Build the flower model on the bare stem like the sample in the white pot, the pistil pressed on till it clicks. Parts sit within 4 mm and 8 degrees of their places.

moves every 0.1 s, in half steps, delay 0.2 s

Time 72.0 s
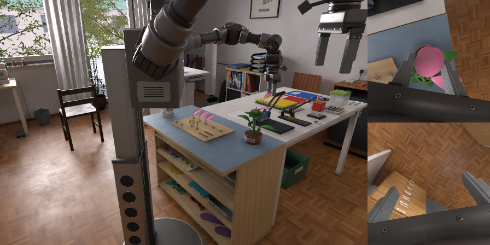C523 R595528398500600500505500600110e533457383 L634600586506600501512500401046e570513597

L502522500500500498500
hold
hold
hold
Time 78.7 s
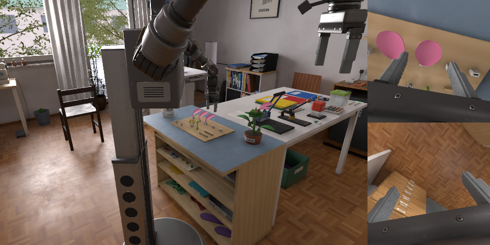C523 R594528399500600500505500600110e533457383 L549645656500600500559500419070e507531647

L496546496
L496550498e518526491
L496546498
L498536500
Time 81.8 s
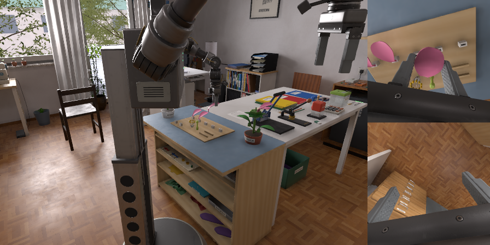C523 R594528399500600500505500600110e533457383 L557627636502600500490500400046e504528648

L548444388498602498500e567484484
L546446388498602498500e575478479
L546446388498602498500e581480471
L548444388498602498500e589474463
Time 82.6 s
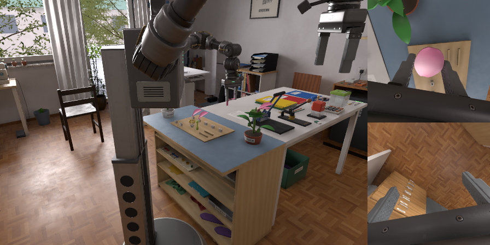C523 R594528399500600500505500600110e533457383 L576605591501600494400501497046e536517636

L542478394498596502500e591472421
L537492409498582502500e578486427
L530502429496564502500e558480436
L516518455498542500500e538484453
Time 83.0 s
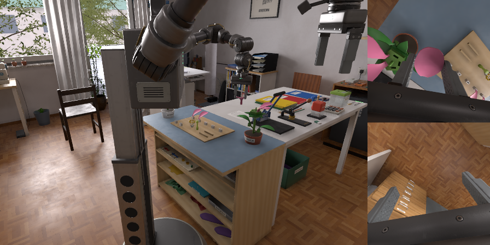C523 R595528399500600500505500600110e533457383 L585599570496600494418500558046e554510620

L509526478498522500500e523496471
L502520492500510500500
hold
hold
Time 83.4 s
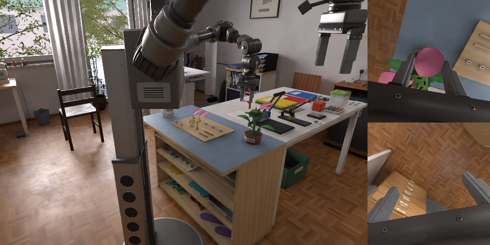C523 R594528399500600500505500600110e533457383 L587603563494600494432500574046e560509613

hold
L500500500
hold
hold
hold
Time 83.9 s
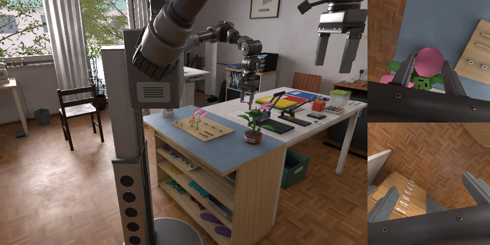C523 R594528399500600500505500600110e533457383 L587603564494600494433500574046e560509613

hold
L508502510
L521504519498500500500
L533504531
L539506537
L533512531
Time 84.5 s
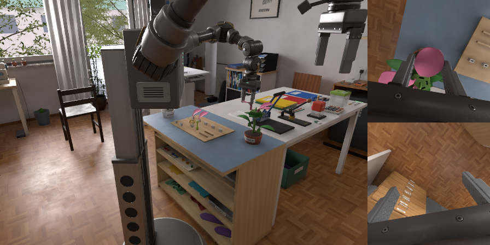C523 R594528399500600500505500600110e533457383 L591604567494600493433501574046e559509614

L521518517
L508518506
L502516500
L500518500
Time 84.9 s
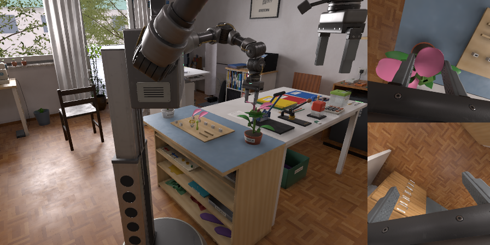C523 R595528399500600500505500600110e533457383 L596607571494600493432501574046e560511614

L500520500
L500522500
L498520500
L498514500
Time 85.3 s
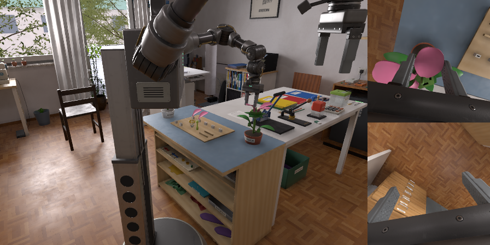C523 R594528399500600500505500600110e533457383 L596611571494600494433501574046e560514613

hold
hold
hold
hold
L500500500500500500521
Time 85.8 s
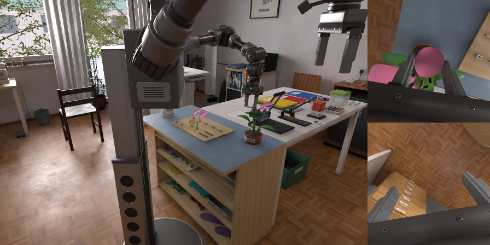C523 R594528399500600500505500600110e533457383 L596613571494600494433501574046e561515613

hold
hold
hold
hold
hold
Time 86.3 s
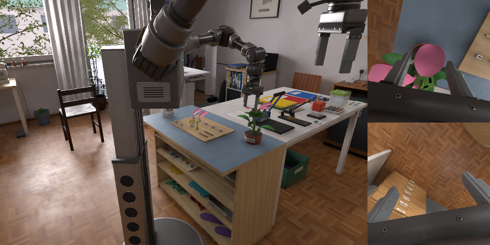C523 R594528399500600500505500600110e533457383 L596613571494600494433501574067e561515613

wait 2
L500484500
L500468504500498500500
L498450512500492500500
L491448524500482500503
L479466543500464498500
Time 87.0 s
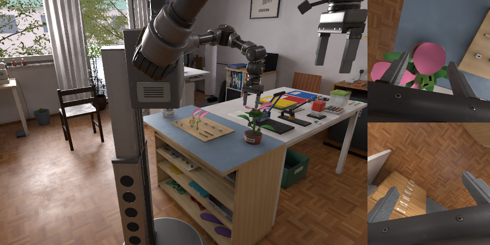C523 R595528399500600500505500600110e533457383 L596609572494600493432501573067e559512615

L464496563502448500500
L451518586502430500500
L443528598502416500500e415524577
L440536606502408500500e406528573
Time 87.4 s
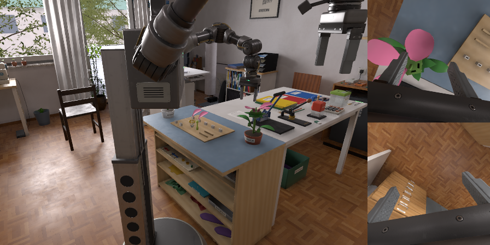C523 R594528398500600500505500600110e533457383 L591604581497600493414501551070e549512626

L438540608502406500500e404530565
L438544606502408500500
L438544606504408502500
L436544608504408502500
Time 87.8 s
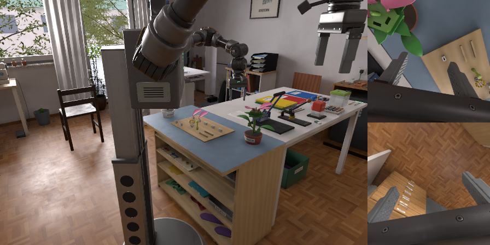C523 R594528399500600500505500600110e533457383 L579611603501600493400501491070e529518640

L438542608502406502500
L436544608502406502500
L438544608502406502500
L436542606502408502500
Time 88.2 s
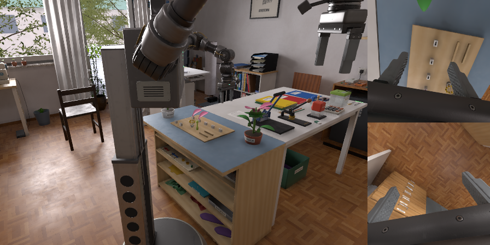C523 R595528399500600500505500600110e533457383 L566620624503600497427500432070e511524647

L436542606502408504500
L436544606500406504500
L438542604500408502500
L438542602500412502500
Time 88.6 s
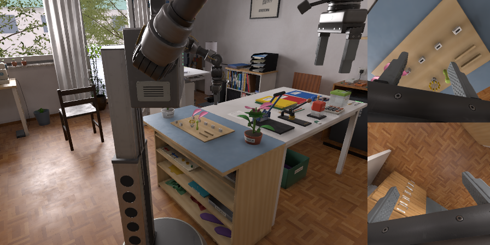C523 R594528399500600500505500600110e533457383 L553629646502600499483500401070e499527649

L441540596500418502500
L453542580500432502500
L466542559502448502500
L481542533502470502500
